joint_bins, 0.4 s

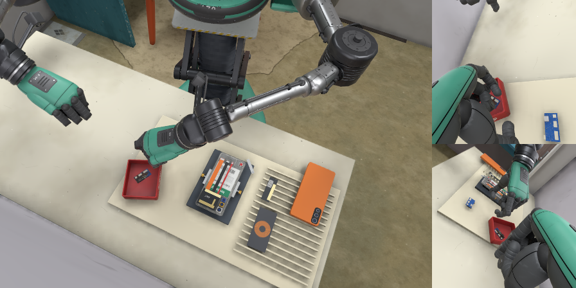R joints 89 64 -58 95 119 -74 -44, 536 -207 129, 5 20 -98, 27 94 20, 0, tips 21 44 80, 18 47 124, 6 44 74, -10 40 67, -23 39 60. L joints 105 28 -87 81 112 -60 -25, 560 -30 60, -9 -6 -99, -25 97 -4, 25, tips 16 -19 106, 17 -75 107, 7 -44 74, -10 -40 66, -22 -39 60. Torso joints 164. Base. Camera 836 132 720, -43 -6 -90, -18 98 2

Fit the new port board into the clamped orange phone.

128 128 128 128 128 128 128 0 128 128 128 128 128 128 128 128 128 128 128 128 128 128 128 108 134 147 129 151 90 49 67 128 128 128 128 128 128 128 128 128 128 128 128 128 128 128 128 128 128 128
